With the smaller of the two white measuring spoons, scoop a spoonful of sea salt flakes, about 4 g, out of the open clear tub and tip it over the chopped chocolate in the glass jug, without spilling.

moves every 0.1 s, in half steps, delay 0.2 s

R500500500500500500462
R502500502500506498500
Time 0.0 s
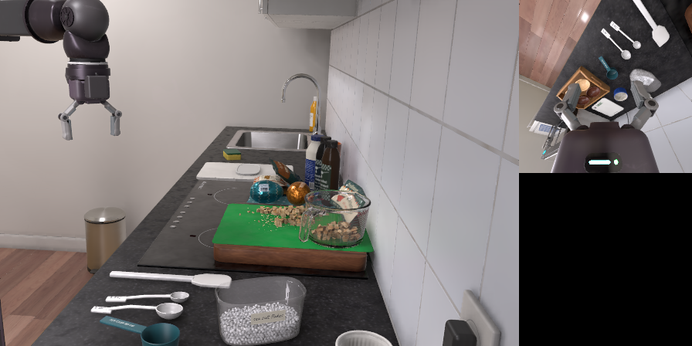C515 R429541460500600500579500561070e409492473

R506500503501516494500
R513500507503530488500
R517498510504544483500
R522496513508556479500
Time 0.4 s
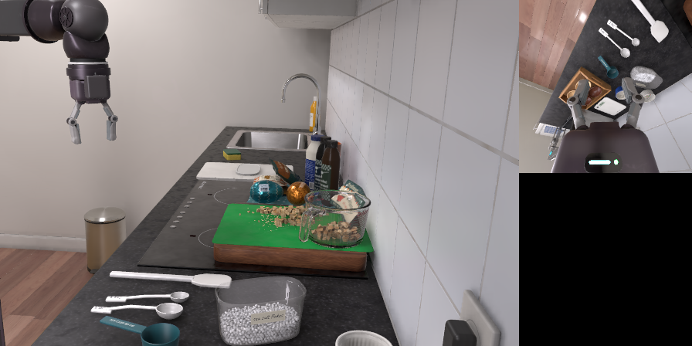C515 R431541460505600501586496551034e408492473

R526494515511564476500
R526492515515566476500
R526490513519566476500
R524486513521566475500
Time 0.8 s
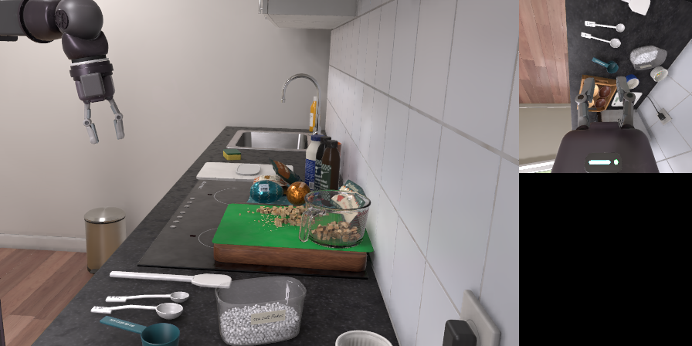C515 R436540463522598502597478506032e405492475

R524484513523566477500
R522484512527566477500
R522482512531564476500
R519480510534562478500
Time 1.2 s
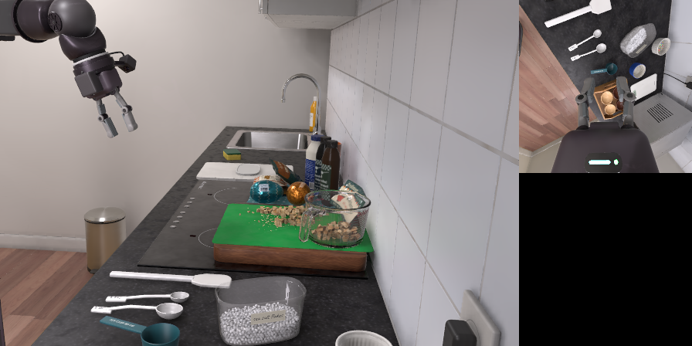C515 R441537466541591503582465454032e401492478

R519478510534560480500
R519478508536560480500
R517476508540558479500
R515476506540554479500
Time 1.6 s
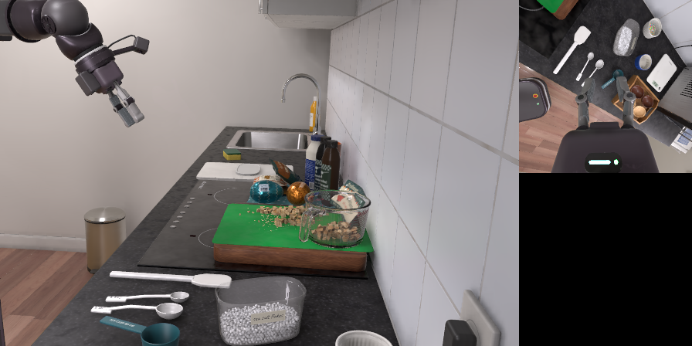C515 R446532468557582503545472415032e398492480

R511478505536548482500
R508482503530538484500
R506486501523526489500
R502492502513514494500
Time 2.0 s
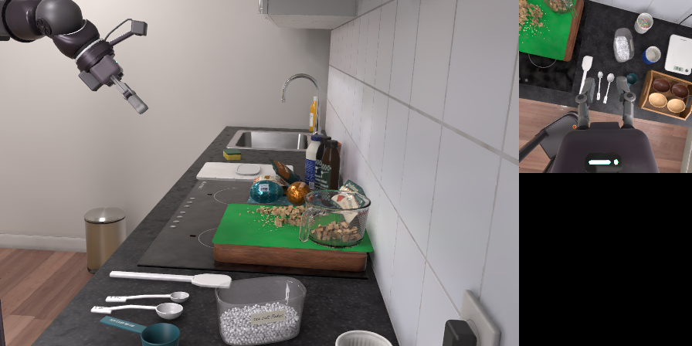C515 R448528470569573501508494400032e394492482

hold
hold
hold
R502502498500500500500
R502508498e500508500
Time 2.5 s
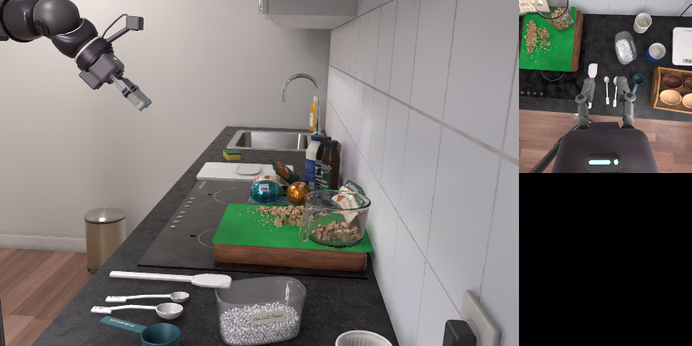C515 R449527470571571501502500400032e394492482

R500516500e500516500
R500522500e498524502
R500530500e498530502
R500538500e500538500
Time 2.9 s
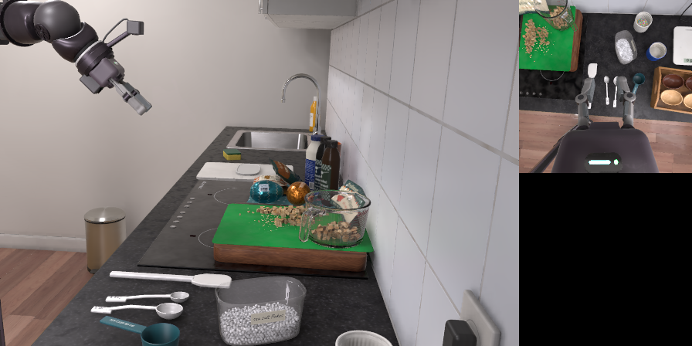C515 R449530470571571501502500400032e394495482

R500544500e500542502
R500550500e502544502
R500556500e504544502
R500554500e504542502
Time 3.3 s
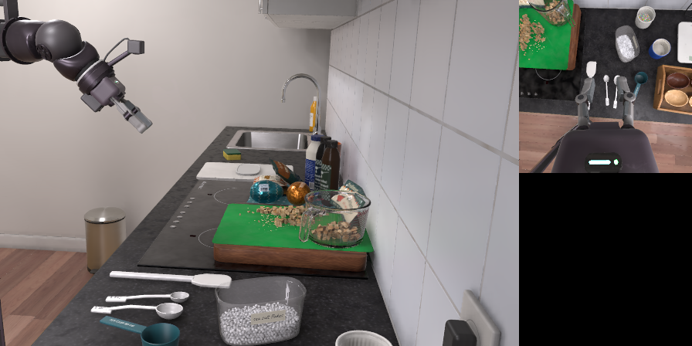C515 R449539470570571501502500400032e394504482

R500552500e502542500
R500550500e500542500
R500550500e500542500
R500550500e500542500
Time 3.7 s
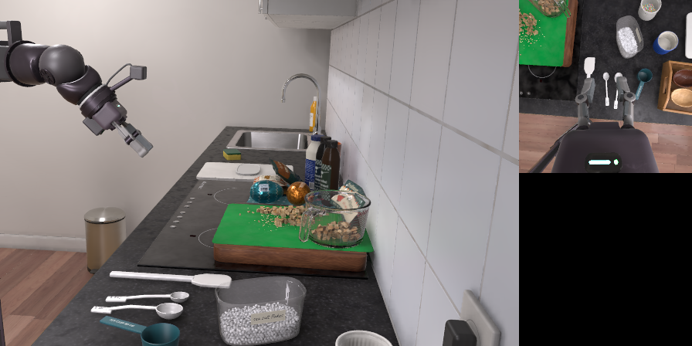C515 R449550470569572501502500400032e394514482

R500550500e500542500
R500550500e500544500
R500550500e500542500
R500552500e500542500
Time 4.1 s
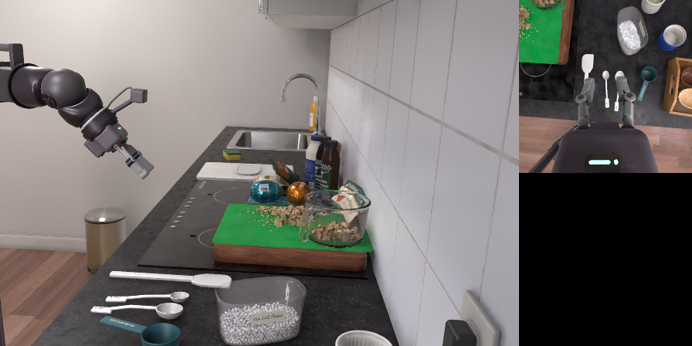C515 R449560470569572501502500400032e394524482

R500552500e500542500
R500552500e500542500
R500552500e500542500
R500552500e500542500
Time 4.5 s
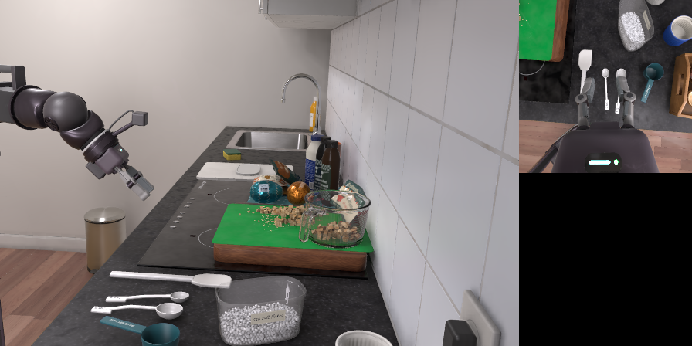C515 R449570470569572501502500400032e395534482

R500552500e500542500
R500550500e500542500
R500550500e500542500
R500548498e498542500
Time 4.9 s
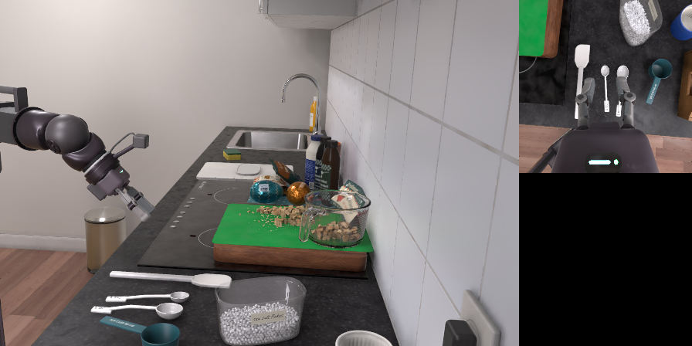C515 R449580470569572501502500400032e395544482

R500550498e500542500
R500552500e500544500
R500550500e500542502
R500550500e500542500
